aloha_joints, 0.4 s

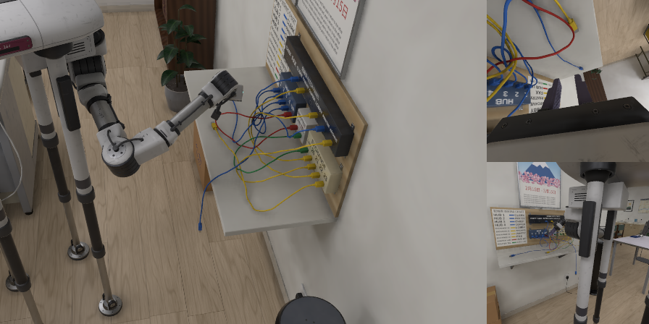R joints 105 76 -74 115 114 -77 -41, 621 -220 965, 45 54 -71, -77 64 0, 27. Torso joints 598. Base. Camera -211 -1331 1988, 47 55 -69, 81 -58 8
[1.835, 1.328, -1.284, 2.016, 1.982, -1.338, -0.718, 0.24, 0.598, 0.000, 0.000, 0.000]

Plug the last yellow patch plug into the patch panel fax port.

[1.791, 1.238, -1.361, 1.928, 2.007, -1.482, -1.033, 0.24, 0.597, 0.000, 0.000, 0.000]
